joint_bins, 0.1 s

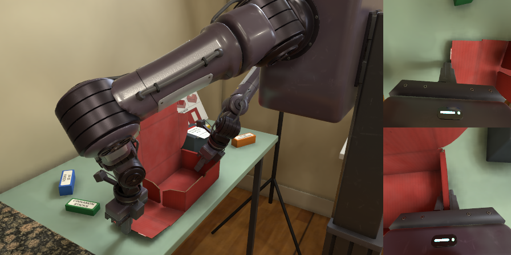R joints 64 39 -121 100 -17 -47 122, 438 -132 25, 50 5 -87, 10 -99 0, 9. L joints 49 61 -93 99 -39 -26 119, 403 264 23, 20 -8 -98, 6 -99 9, 0. Torso joints 849. Base. Camera -167 759 632, 54 -75 -39, -81 -59 1

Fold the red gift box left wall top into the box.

128 128 128 128 128 128 128 10 125 135 130 130 137 141 126 9 128 128 128 128
